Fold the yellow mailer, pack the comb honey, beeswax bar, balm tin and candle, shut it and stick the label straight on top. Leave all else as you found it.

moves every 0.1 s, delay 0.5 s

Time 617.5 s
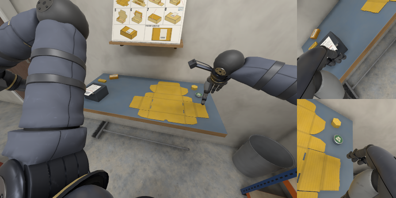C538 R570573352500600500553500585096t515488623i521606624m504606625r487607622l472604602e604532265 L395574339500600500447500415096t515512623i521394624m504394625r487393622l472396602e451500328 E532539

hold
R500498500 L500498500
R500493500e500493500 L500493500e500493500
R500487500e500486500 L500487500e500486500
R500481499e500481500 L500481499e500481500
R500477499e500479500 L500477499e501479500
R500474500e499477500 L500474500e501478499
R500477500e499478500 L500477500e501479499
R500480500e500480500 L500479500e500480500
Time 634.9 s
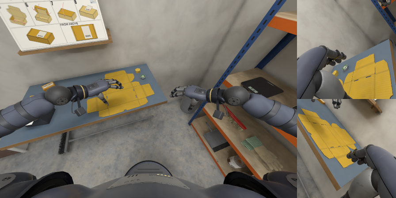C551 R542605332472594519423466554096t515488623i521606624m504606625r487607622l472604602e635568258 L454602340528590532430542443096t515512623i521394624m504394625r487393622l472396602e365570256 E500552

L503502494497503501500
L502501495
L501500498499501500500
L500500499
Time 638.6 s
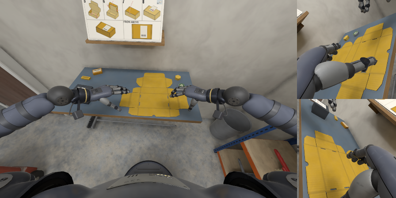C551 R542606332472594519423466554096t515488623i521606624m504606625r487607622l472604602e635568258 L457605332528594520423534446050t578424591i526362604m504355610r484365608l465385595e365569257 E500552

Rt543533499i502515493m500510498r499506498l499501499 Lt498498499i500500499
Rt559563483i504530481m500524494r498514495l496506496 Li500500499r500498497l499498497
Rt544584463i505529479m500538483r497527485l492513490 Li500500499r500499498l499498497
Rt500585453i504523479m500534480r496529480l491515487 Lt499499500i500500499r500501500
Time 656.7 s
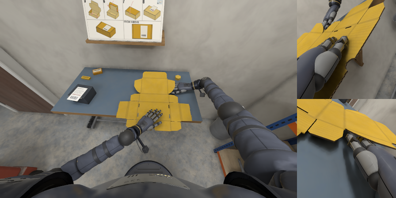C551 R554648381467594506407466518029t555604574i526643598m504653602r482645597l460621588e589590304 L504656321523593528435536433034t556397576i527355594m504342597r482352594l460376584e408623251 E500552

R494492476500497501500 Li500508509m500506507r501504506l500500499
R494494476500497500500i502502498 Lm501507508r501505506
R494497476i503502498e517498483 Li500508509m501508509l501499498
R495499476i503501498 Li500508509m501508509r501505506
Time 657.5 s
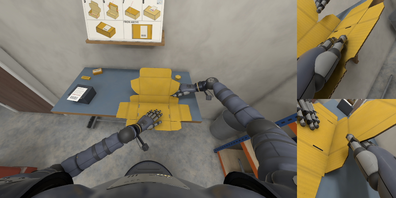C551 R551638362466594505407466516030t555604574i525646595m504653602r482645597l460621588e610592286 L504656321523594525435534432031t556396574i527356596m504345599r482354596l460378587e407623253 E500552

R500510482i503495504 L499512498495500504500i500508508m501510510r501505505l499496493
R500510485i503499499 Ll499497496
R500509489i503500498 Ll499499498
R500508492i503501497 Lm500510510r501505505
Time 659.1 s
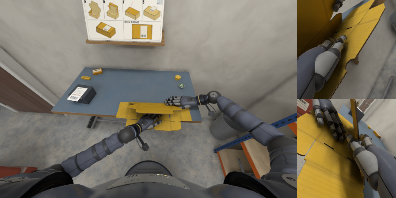C551 R550645344466594505407465514031t556604574i527646591m504653602r482645597l460622587e619593271 L505656321524594525436535432030t556396574i527357597m504346601r482355597l460376584e407623253 E500552

Ri505495506l500499500
Rl500499501 Li501506507
Ri505495506
hold
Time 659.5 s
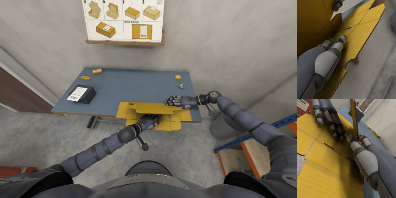C551 R550644344465594505407465514031t556604574i527646593m504653602r482645597l460624584e619593271 L505656321524594525436535432030t556396574i527357597m504346601r482356597l460376584e407623253 E500552

Ri505497504 Li500506506r501505505
Ri505496504
Ri504495505
Ri504495506 Lm501513513
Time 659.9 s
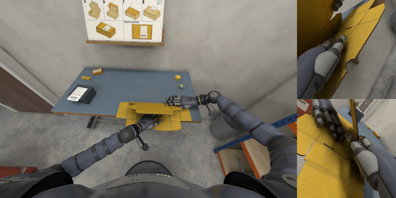C551 R550644344465594505407465514030t556604574i527645594m504653602r482645597l460623585e619593271 L505656321524594525436535432030t556396574i527357597m504346601r482355598l460376584e407623253 E500552

hold
hold
Ri504494506
R501498504i504495506
R503492511i504494506 Lr501504505
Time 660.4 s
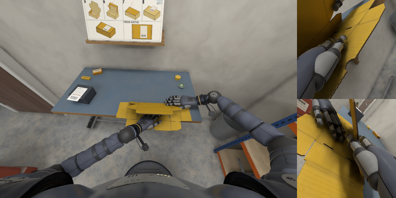C551 R550644344465594505408465514030t556604574i527645595m504653602r482645597l460623585e619593271 L505656321524594525436535432030t556396574i527357597m504346601r482355598l460376584e407623253 E500552

R507488518
R512488523500499499500i502496504
R519491524i501498502e495493517 L498512498r501504504
R526493525 Lm501514513r501503503
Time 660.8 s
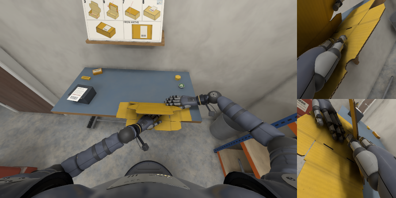C551 R550644345465594505408465514030t556604574i528644596m504653602r482645597l460623585e619593271 L505656321524594525436535432030t556396574i527357597m504346602r482355598l460376584e407623253 E500552

R535494523i500499501 Li500505505r501503504
R543495519i499500500 Lr501504504
R546494514i497503497 Lr501504504
R544492509i497504496 Lr501505505
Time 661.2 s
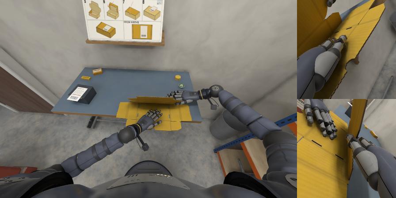C551 R557638355466594504407466513028t556604574i530640601m504653602r482645597l460623585e617591278 L505655321524594525436535432030t556396574i527357597m504346601r482355598l460376584e407623253 E500552

R533493504 Lr501504504
R515497502
Lm500514513
hold
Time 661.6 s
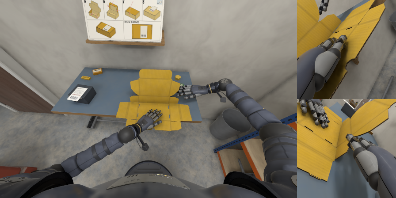C551 R575635362465594504407465513028t556604574i528641599m504653602r482645597l460623585e615588283 L505655321524594525436535432030t556396574i527357597m504346602r482355598l460376584e407623253 E500552

hold
hold
Lr501503504
R500501501 Li500504505
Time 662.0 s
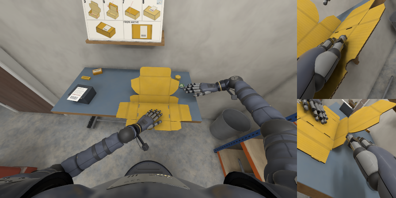C551 R582634362466594504407465513029t556604574i527643597m504653602r482645597l460623585e615586285 L505655321524594525436535432030t556396574i527357597m504346602r482355598l460376584e407623253 E500552

hold
Lr501503503
Li501504504r501502502
Lm501515514r501503503
R500501501
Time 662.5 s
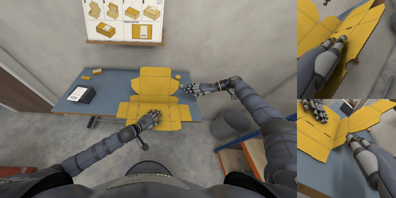C551 R581634363466594504407466513029t556604574i527643597m504653602r482645597l460623585e615586285 L505655321524594525436535432030t556396574i527357597m504346601r482355598l460376584e407623253 E500552

Rt511492504i498496505m500493507r500499502 Lr501504504
Rt523467521i494484515m499455523r500481515l500492508
Rt514438538i491476520m500409508r504429520l506459520
Rt479415545i491469519m502405469r507402486l515425502 Li500504504
Rt441415530i494477513m503441450r507423451l517430470
Rt450448513r504467451l505460458
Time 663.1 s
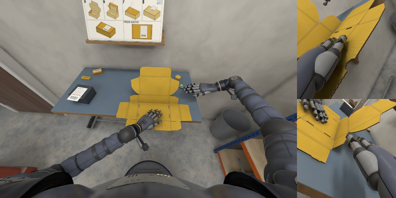C551 R581634363466594504407466513029t556604574i527643597m504653603r482645597l460623585e615586285 L505656321524594525436535432030t556396574i527357597m504346601r483355597l460376584e407623253 E500552

Rt467472499l506490472
Rt487489497m500499496r500500494l504500490 Lm500515515
Rl502500496 Li500504505
Lm500516515
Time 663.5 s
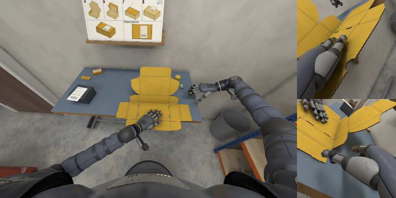C551 R581634363466594504407466513047t550517624i516610622m506546588r489545591l472548590e615586285 L505655321524594525436535432030t556396574i527357597m504346601r483355597l460376584e407623253 E500552

hold
hold
Li500504504m501515514
hold
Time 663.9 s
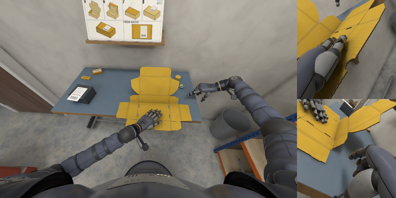C551 R581634363466594504407466513070t517489624i515606623m506544575r490540567l478539561e615586285 L505656321524594525436535432030t556396574i527357597m504346601r483355597l460376584e407623253 E500552

Lm501516514
Lr500503504
R498500500t500503501i500493502 L498511497
R485492492500500496500t500504501e512494489 L498504498
R469484482499499492500t500504501 L498496498
R458484475499499491500t500505501 L497486496
R454489475499499491500t500505501i500495501r500500499l500500499 L496479492i500499500m500514512r500500499
R452494478499499491500t500502500i500499500l500500499 L490482480498502501500i500497497m500511508r500498497
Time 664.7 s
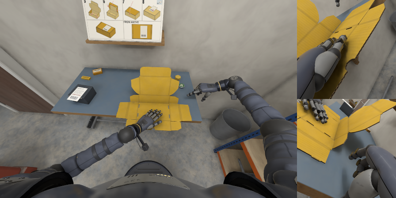C551 R581634362466594504407466513070t515488623i515604624m506543574r490540566l479539560e615586284 L505655321524594525436535432030t556396574i527357597m504347602r482355598l460376584e407623253 E500552

R451498482499499492500t500503501i500496501 L484490466500504500500i500497497m500498498r500497496
R450500485499498493500t500500499i500502500l500500501 L480497456501505499500i500500499m500488491
R449500487499498494500r500500501e487502518 L478499453501505499500i500501500m500487489
R449501490499499494500 L478500452501505499500i500500499m500490491
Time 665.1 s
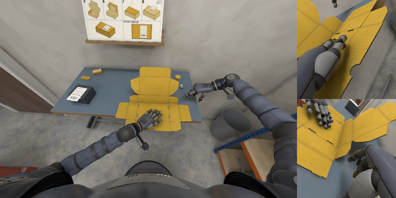C551 R568629354477597503403477512062t515494625i515599625m506543574r490540566l479539560e621583277 L504650319521595522435531431022t556396574i527360601m505358612r483358601l460376584e406622255 E500552

R449501494500500495500 L479502453501505498500i500497496m500494494
R449502496500500496500 L483509462501504499500
R450503497500499496500 L488518472500503500500
R457508498500499497500 L493529483e496493486
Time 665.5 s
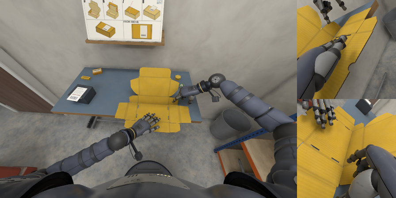C551 R544628346491600501401491510059t516497625i515598626m506543574r490540566l478539560e618584282 L495646301523595522431532435025t556396574i527360601m505353608r483355597l460376584e394615243 E500552

R467513499500500498500 L498535493
R482519500500500499500 L503528505500498500500
R495523500 L506516514500495500500
R501523500 L508506520500494500500
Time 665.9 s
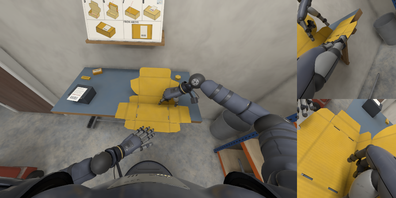C551 R524629344497600500400497509060t516496624i515598626m506543574r490540566l478539560e606587293 L488649285526594522428534440028t556396574i526360601m505347602r483355597l460376584e384605228 E500552

R501518500 L509501523500493500500
R500515500 L506500516500495500500
R500517499 L501499506r500501501
R501518499t499501501i499501499 L499493502
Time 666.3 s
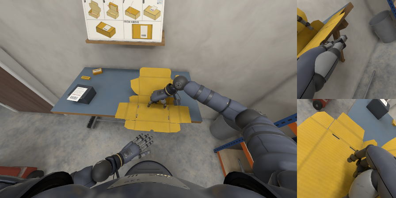C551 R512635343501600500400501509060t516496624i515598626m506543574r490540566l478539560e599591296 L488661284526594522429534439028t556396574i526360601m505347602r483355597l460376584e388609225 E500552

L500486502r499499500
Ri500503499 L500481504
Rt499503501 L500480507r499498497l499500500
Rt499504501i500504499 L501480511r500501501l500500499
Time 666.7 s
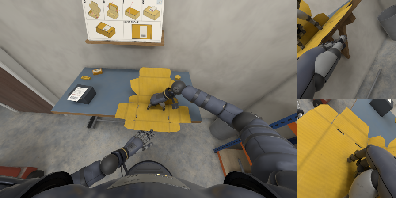C551 R512640344499600501400499509061t516494623i515597626m506543574r490540566l478539560e598593297 L491662292524594524434534433028t556396574i526360601m505347602r483356598l460376584e392614228 E500552

Rt499504501i500504499 L501480514
Ri500505499 L501482519r500497496l499499498
Rt499505501 L501486523r499498497
L501491526r498496496l498496495
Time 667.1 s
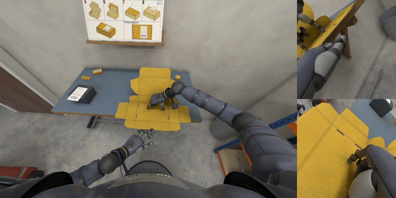C551 R511640344499600501400499509062t515493624i515596626m506543574r490540566l478539560e598593297 L491655293524594523434533433028t556396574i526360601m505347602r482356599l460377586e391613230 E500552

R503518500t500506501 L502495528m499500499r497494494
Ri501502500 L502500527l499497496
L501504525r495492490l500499500
Rt501507501i502502500 L500509522r494493491l501501502
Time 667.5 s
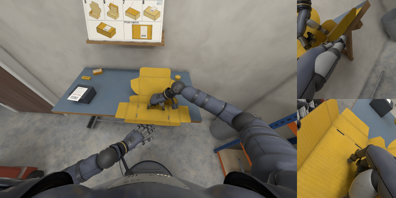C551 R512640345500600501400500509063t514493624i514599625m506543574r490540566l478539560e598593297 L491648299524594523434534433028t556396574i526360601m505347603r484360603l461380588e391613237 E500552

L500511518r493494491
Ri502501500 L500511514r493495492
Rt500508501 L500510511r493496494
L499508509m500501502r492497495
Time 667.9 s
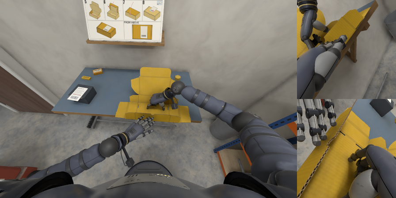C551 R512640345500600501400500509063t514493624i514599625m506543574r490540566l478539560e598593297 L492647307524594524433535434028t556396574i526360601m504347602r486358602l459376583e392614245 E500552

Ri502500500 Lr492499496
Lm499501502r493500498
Rt501509502i502499500 Lr494501499l499500500
Lm498501501r494501499
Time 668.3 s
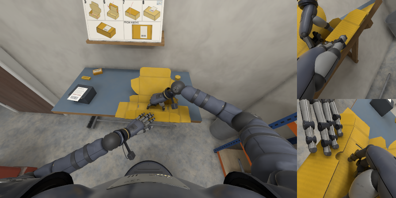C551 R512640345500600502400500509063t515494624i515600625m506543574r490540566l478539560e598593297 L492650312525593526433536435028t556396574i526360601m504347601r485352594l460377585e393615247 E500552

Rt501510502i502498500 Lr494501499
Lm497501501r493501498
Lm497501502
Rt501511502i502497502
